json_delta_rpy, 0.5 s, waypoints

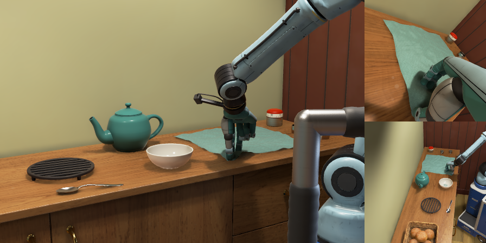R 533 268 18, 1 0 -100, 96 -29 1, 52, tips 18 21 148, 28 91 149, 7 91 149, -12 48 76, -25 47 69. Camera -921 398 433, 98 1 -22, 1 -100 -1

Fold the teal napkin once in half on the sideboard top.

{"arm": {"position": {"x": 11.2, "y": 6.8, "z": 49.3}, "rotation": {"roll": -0.1, "pitch": -0.3, "yaw": 2.0}, "grip": 0.54, "thumb": {"thumb_x": 0.0, "thumb_y": -5.2, "thumb_z": 0.4}, "index": {"index_x": 0.0, "index_y": 4.2, "index_z": 0.0}, "middle": {"middle_x": -0.2, "middle_y": 4.3, "middle_z": 0.4}, "ring": {"ring_x": -0.1, "ring_y": 0.1, "ring_z": 3.2}, "little": {"little_x": 0.1, "little_y": 0.0, "little_z": 2.6}}}
